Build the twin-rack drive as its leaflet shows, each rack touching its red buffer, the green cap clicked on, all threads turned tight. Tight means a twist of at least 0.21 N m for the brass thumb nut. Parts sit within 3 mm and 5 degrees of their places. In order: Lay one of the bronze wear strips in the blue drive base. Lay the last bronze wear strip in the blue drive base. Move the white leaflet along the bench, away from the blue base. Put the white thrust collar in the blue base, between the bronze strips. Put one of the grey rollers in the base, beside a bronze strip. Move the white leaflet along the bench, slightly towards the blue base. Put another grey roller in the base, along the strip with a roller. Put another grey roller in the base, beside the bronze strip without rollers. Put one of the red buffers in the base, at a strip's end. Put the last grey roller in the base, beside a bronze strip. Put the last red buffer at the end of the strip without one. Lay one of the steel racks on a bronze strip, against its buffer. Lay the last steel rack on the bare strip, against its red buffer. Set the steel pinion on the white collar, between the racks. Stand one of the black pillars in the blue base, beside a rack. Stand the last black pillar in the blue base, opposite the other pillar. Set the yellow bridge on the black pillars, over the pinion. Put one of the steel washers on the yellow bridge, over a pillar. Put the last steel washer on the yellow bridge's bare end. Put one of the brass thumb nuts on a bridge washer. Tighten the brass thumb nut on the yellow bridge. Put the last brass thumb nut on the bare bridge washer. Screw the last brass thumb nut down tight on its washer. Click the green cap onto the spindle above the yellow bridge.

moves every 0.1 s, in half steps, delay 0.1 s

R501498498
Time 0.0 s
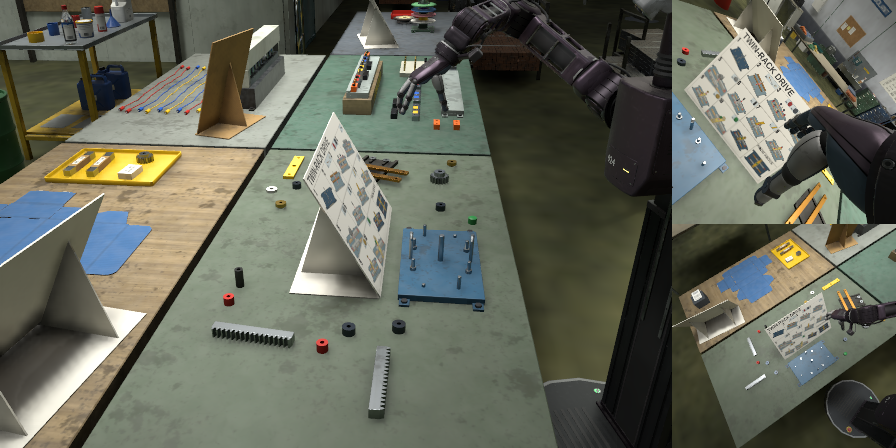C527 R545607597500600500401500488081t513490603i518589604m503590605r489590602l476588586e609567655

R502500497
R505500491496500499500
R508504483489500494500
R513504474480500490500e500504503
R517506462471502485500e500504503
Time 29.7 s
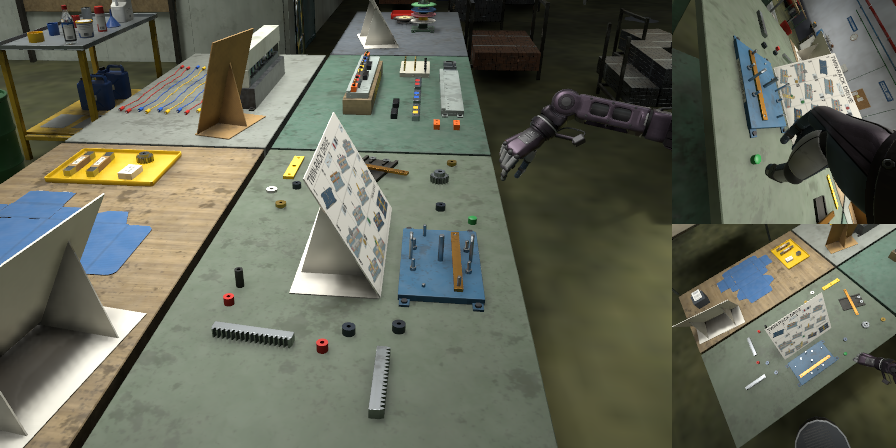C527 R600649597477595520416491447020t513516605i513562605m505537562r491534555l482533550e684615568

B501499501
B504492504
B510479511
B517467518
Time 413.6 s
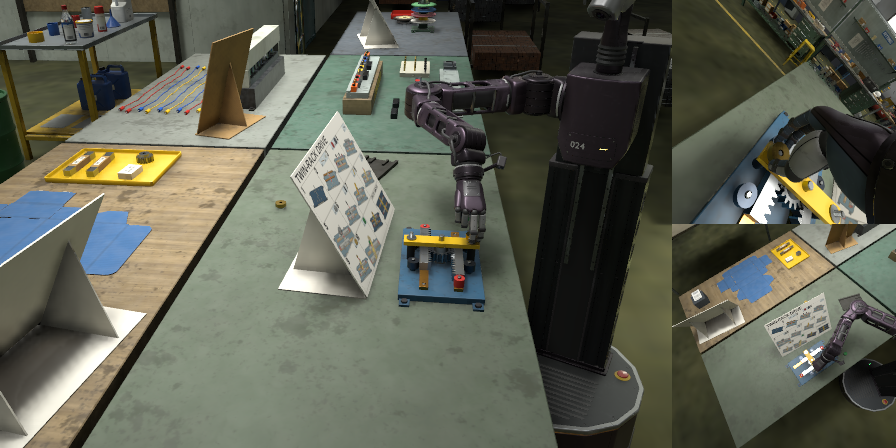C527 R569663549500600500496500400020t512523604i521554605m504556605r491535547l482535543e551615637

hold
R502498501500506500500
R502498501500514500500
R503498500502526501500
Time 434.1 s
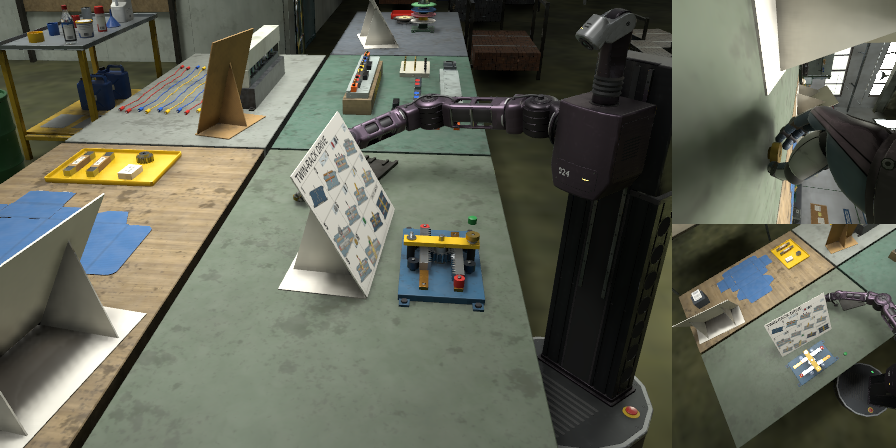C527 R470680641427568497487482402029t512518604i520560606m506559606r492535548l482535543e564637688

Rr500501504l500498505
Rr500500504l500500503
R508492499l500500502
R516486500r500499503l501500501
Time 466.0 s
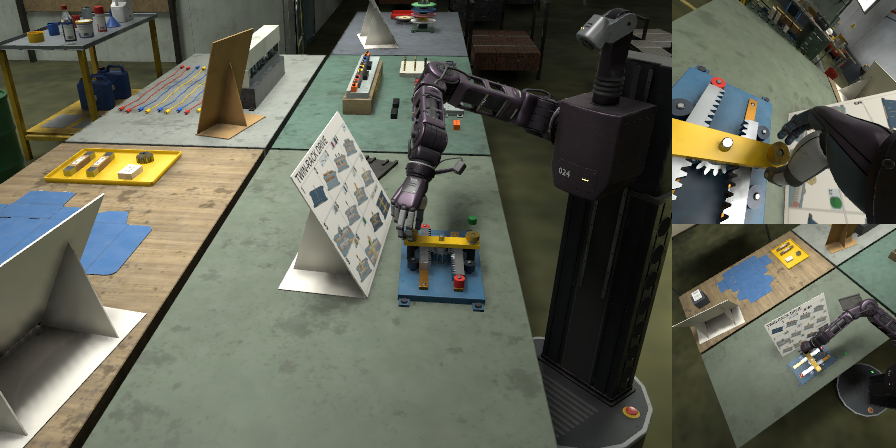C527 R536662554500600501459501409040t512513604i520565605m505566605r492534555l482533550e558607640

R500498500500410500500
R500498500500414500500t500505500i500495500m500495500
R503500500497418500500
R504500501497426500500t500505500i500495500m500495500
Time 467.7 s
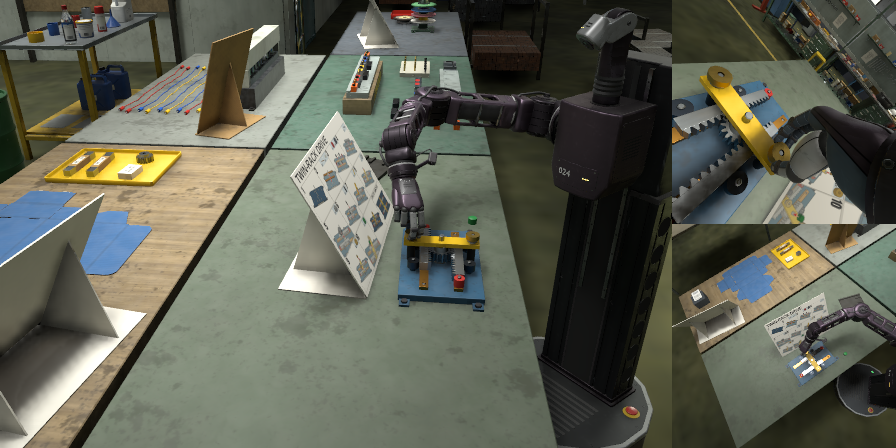C527 R537663554500600500505500400020t507523604i521554605m505557605r492534551l483533545e555617639

R500498497500556500500t512530487r500500498l500501498
R503498500500552500500
R503498500500548500500
R503498500502536501500t516530487r499501499l500501499
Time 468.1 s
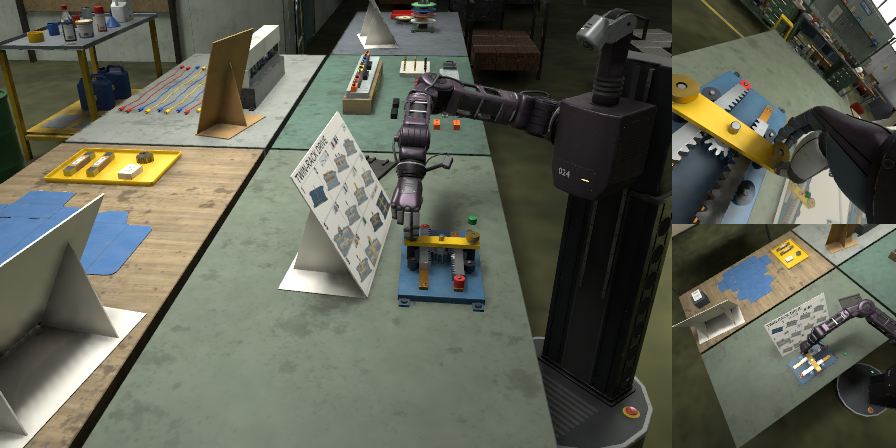C527 R536663554501600500471500404018t503524603i521553605m505556605r492533549l482534544e557609641

R503496500502526501500t518530487
R502496501500514500500t520530487i496486495
Rt521531486r500501499
hold
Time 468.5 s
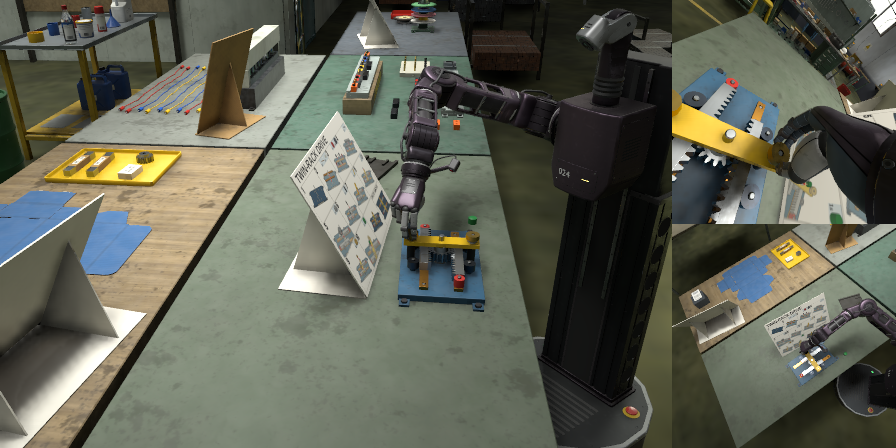C527 R536663554501600499460500408018t503524603i521553605m505556605r491535548l482535543e558607640

Rt523531486i496484494r500501499
hold
Rt512517496i498492498m499491497
Rt499500500i501500500m500499500
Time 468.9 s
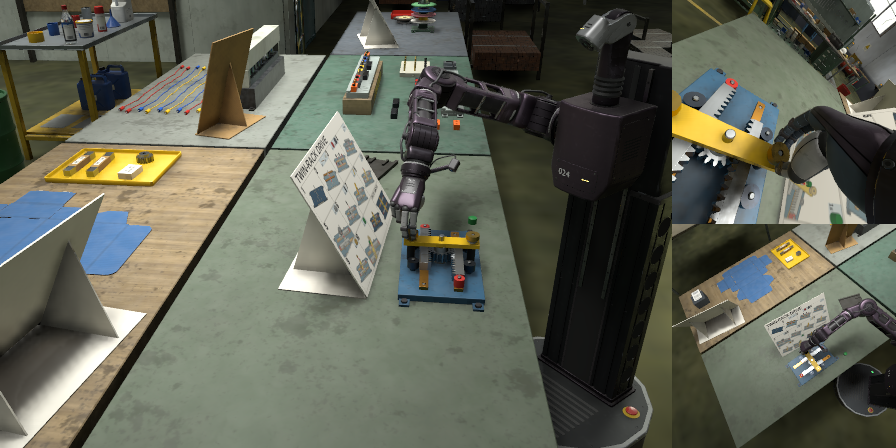C527 R536663554501600499461500408019t503524603i520554605m505557605r492535547l482535543e558607640

R503498500t500498500i501502500m500502500
Rt500496500i500504500m500504500
Rt504489500i500510499m500510499r500500501l500500501
Rt508489501i500511500m500510500r500497503l500499504
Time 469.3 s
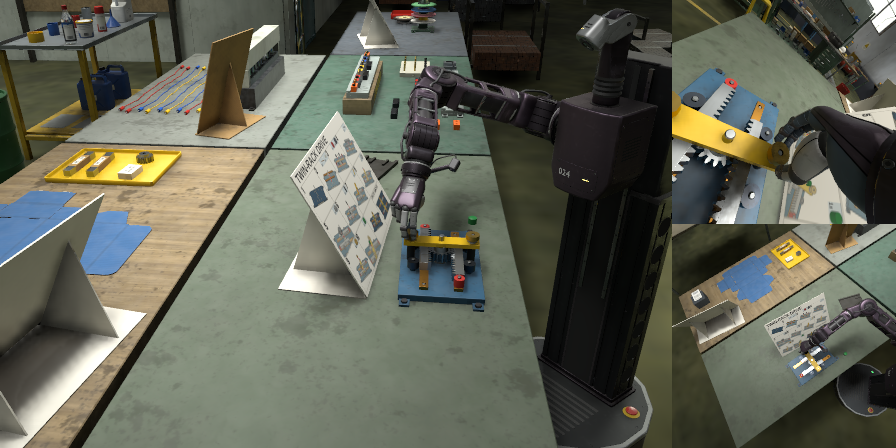C527 R536662554501600500460500408030t503519603i521560605m505562605r492535547l482535543e558607640

Rt508494501i499507500m500503500r500499505
Rt506499501i499501500l500499502
Ri499499500r500499503l501498503
Rt502501500r500500502
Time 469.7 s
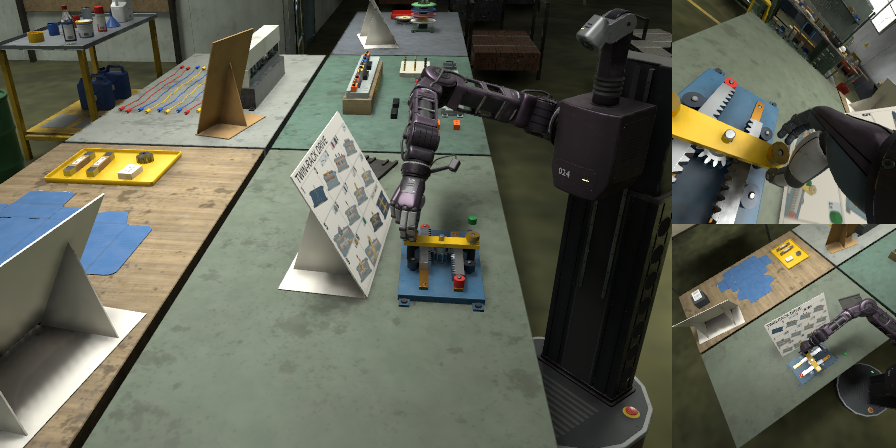C527 R536663554501600500460500409041t511513604i520566605m505566605r492534552l482533547e558607640

Rr500500502
Rl500500501
Rr500500502
R503496500l500501501
R503486500
R504474501t500501500
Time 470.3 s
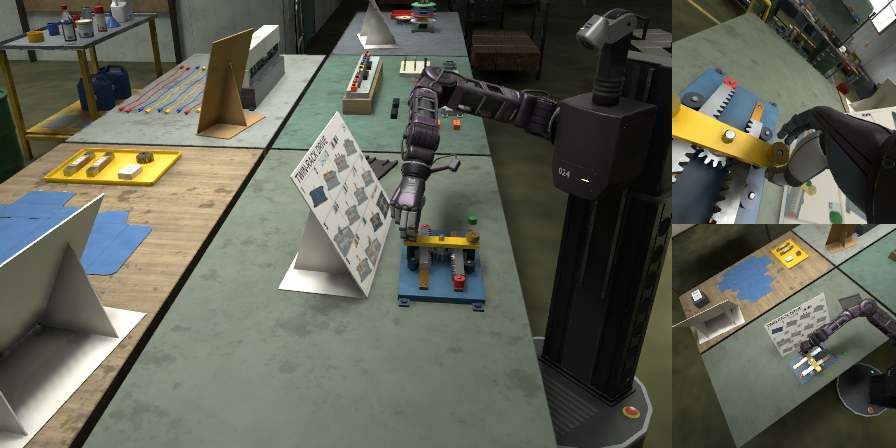C527 R536662554501600500460500409040t512513604i520565605m505566605r492533556l482533550e558606640

R508468503502498501500t501505500i500497500m500497500r500500499
R511470509502494501500t501500500i500499500m500499500r500501500
R523482523500486500500t500505500i500497500m500497500r500500499e501488528
R537492540500476500500t500499500i500499500m500499500r500500501
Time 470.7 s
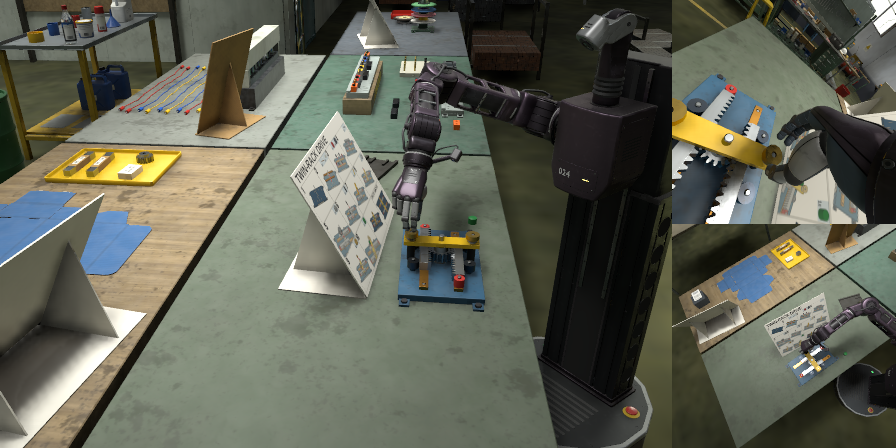C527 R538657556500600500464500407035t513516604i520564605m505564605r492534555l482533550e559604643

R555498559500464500500i499500500m501500500
R570500573500454500500i500501500m500501500
R583498588500444500500
R590498596500440500500e507526597
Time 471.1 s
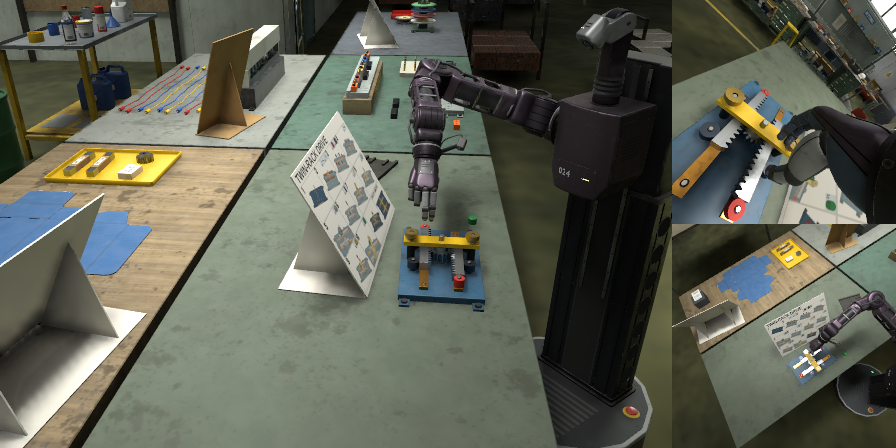C527 R550656570499600500492500400036t513515604i520564605m505564605r492534556l482533550e558606659

R593500599501438498500e513526594
R594500597501438498500e516528586
R591500595501438498500e518530578
R585502590501442498500e520530569
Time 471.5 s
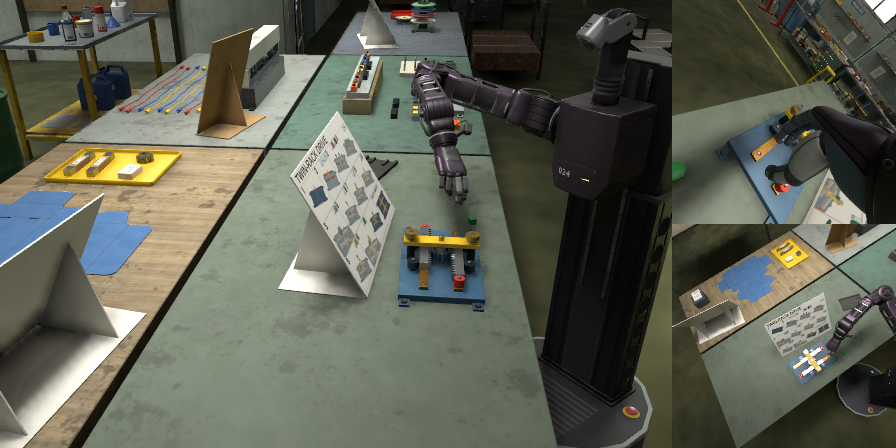C527 R566656587499600499528499404036t513515604i520564605m505564605r492534556l482533550e560610673

R570514576501450498500e518528555
R557530560501460498500
R539554538504474498500
R524568521503486500500
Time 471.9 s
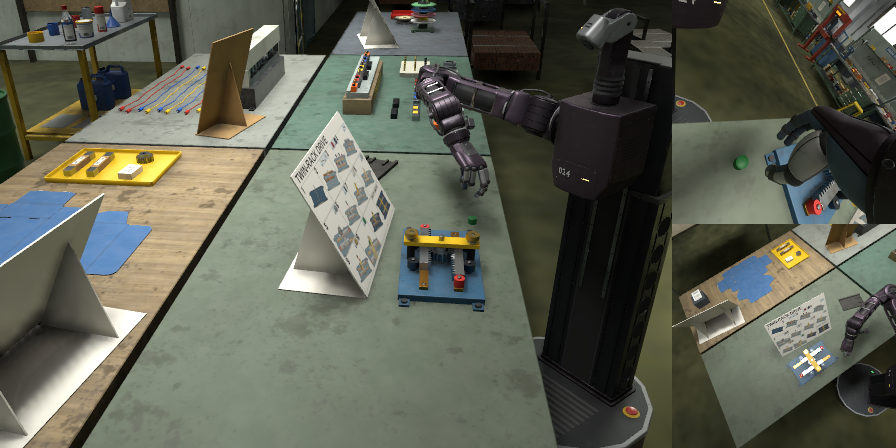C527 R579662602499600499558500418036t513515604i520564605m505564605r492534556l482533550e564617685

R511562509501494498500
R505544504
R501522498
R501508498
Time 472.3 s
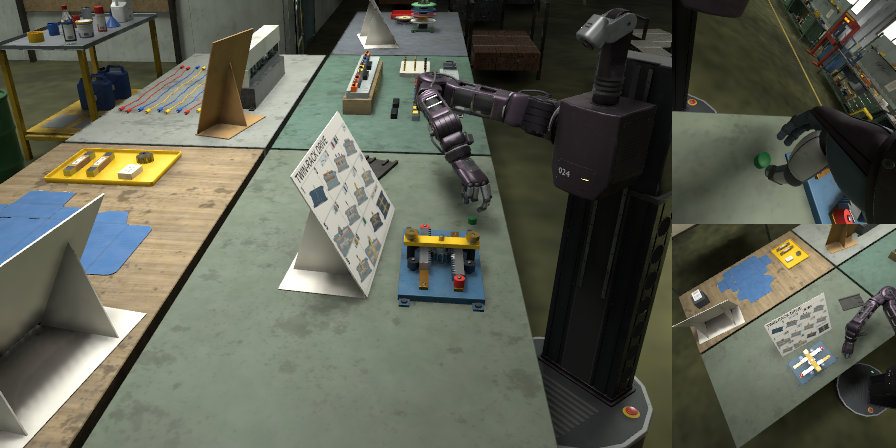C527 R581671603500600500560500420036t513515604i520564605m505564605r492534556l482533550e563621686

hold
hold
R501508498
R500520500
R500530500
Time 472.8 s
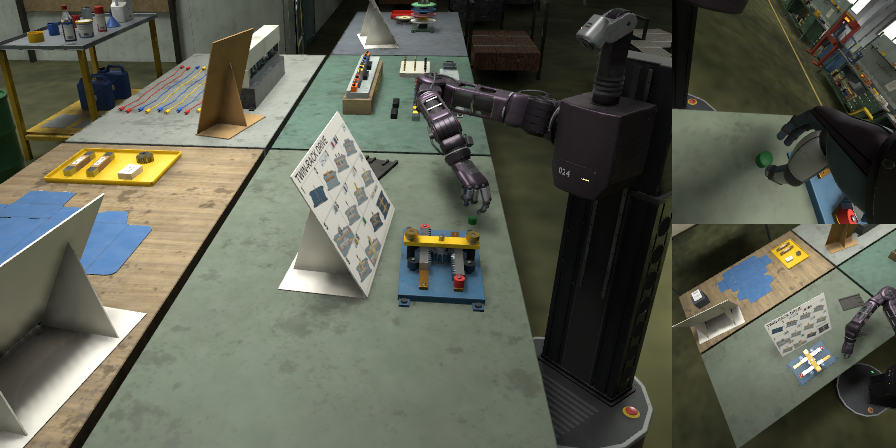C527 R581673603500600500560500420036t513515604i520564605m505564605r492534556l482533550e563622686

R500536500t500505500i500495500m500495500
R501532498
R503526500i500495500m500495500
R503514500500498503500t500504500i500495500m500495500
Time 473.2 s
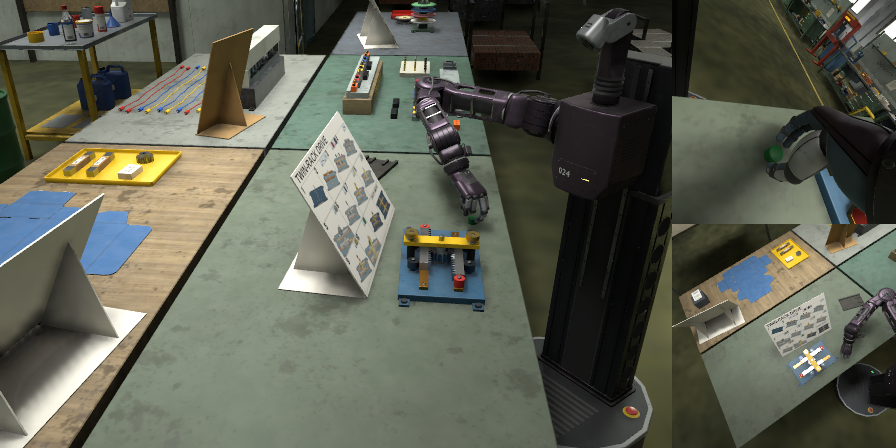C527 R580680603500600500560500420027t513519604i520559605m505559605r492534556l482533550e563625685

Ri500495500m500495500
R501500498t500504500i500495500m500495500
Rt500504500i500495500m500495500
Rt500504500i500494500m500495500
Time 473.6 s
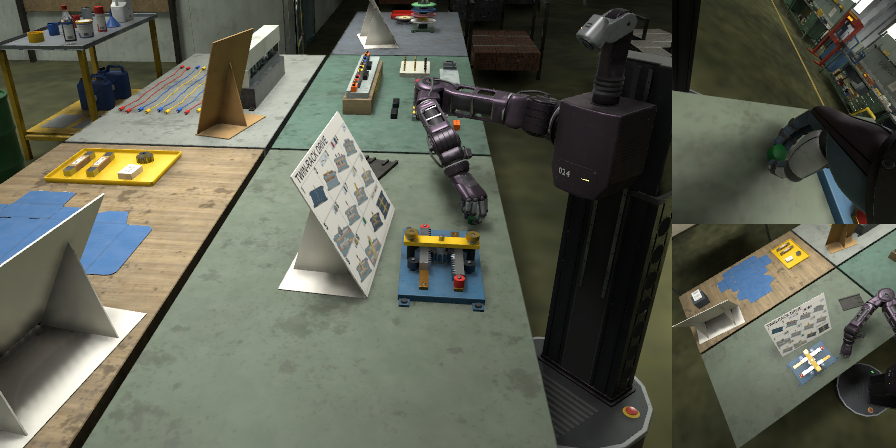C527 R580680603499600500560500420018t513523605i520553606m505553606r492534556l482533550e563625685

Rt500501500i500499500m500499500r500500499
Rt501512496i499495497m500495497r500500498l500500499
Rt502523492i498490496m500490495r500500497l500500498
Rt503529487i497486494m499487493
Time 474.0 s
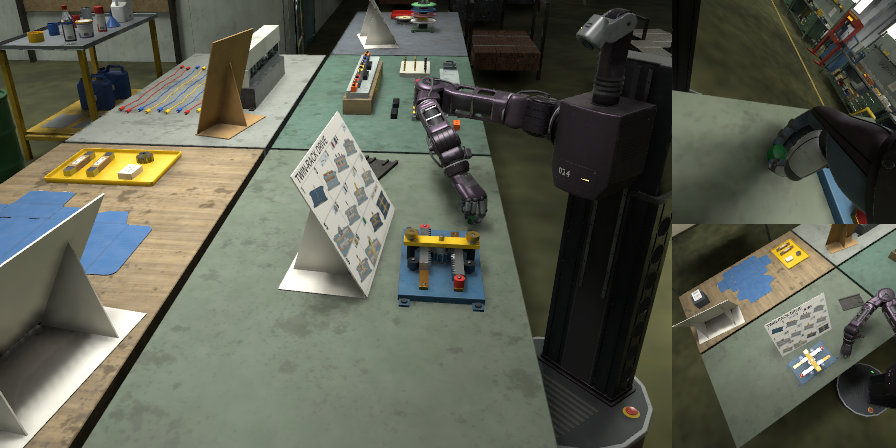C527 R580680603499600500560500420014t513525604i521552605m505551605r492534554l482533549e563625685

Rt503527489r500500498l501500498
R501498498i497485494m499486493r500500498l501501498
R501488498t502525489r500500498
R501472498r500500498l500500498e503484502
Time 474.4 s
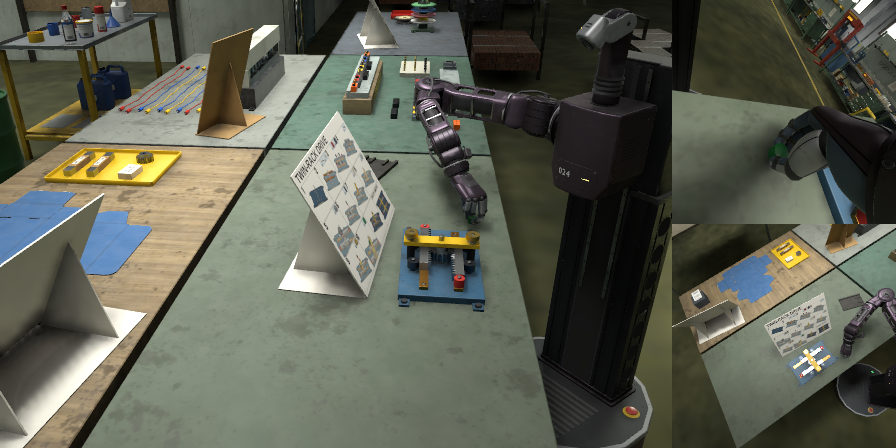C527 R580680603499600500560500420012t513526604i520552605m504551605r492534552l483534546e563625685

R501446496500502500500e505474504
R497422488500504500500r500500498l500500498e503468500
R487408472501508498500e497464485
R476410453501514498500e490460467
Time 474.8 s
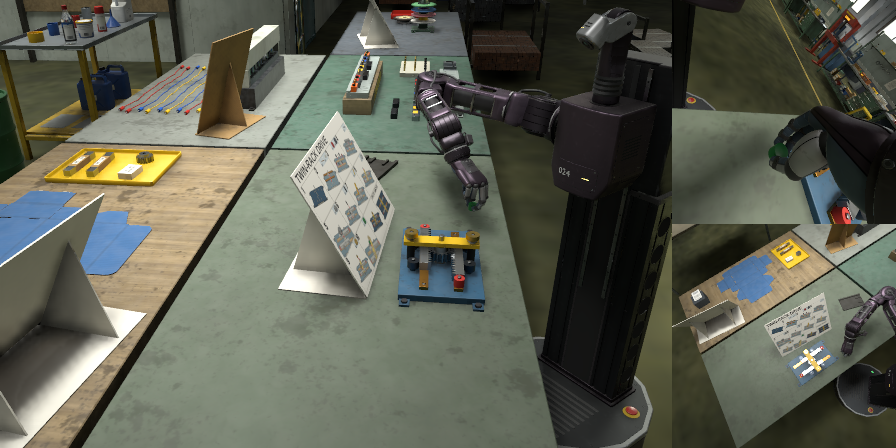C527 R579669602499600500559500419012t513526604i520552605m504551605r492534550l482533545e563620685

R463428427500520500500r500501498l500501499e483458444
R453450407500526500500e480460425
R446476394500530500500e478468414
R441492387500532500500e480478405
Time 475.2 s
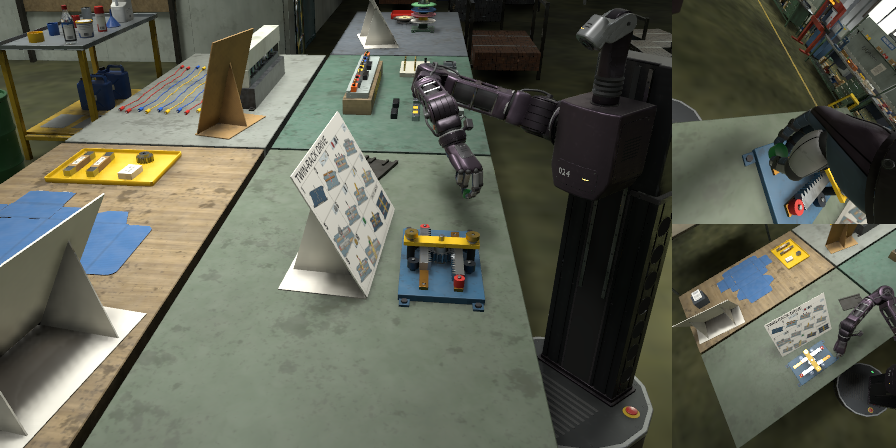C527 R572656587500600501547500412012t513526604i520552605m504551605r492534548l482534543e560612674

R441500387499534502500t501525489r499501499l500501499e486482405
R441502387499534502500e491486401
R443502394499532502500e496490408
R449502406499528502500e500498413
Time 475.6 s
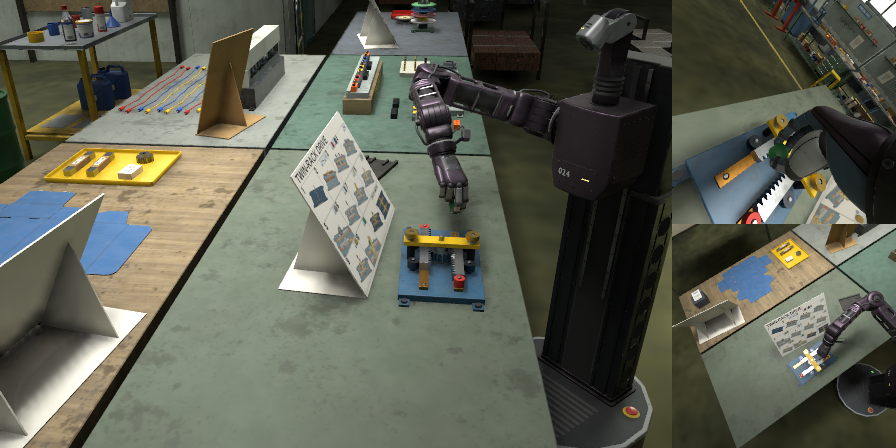C527 R558655563501600501523501403012t513527604i520552605m504551605r491535547l482535543e557608650

R462506429498522503500e502500436
R474510449498516503500e503502454
R487516474
R496522489
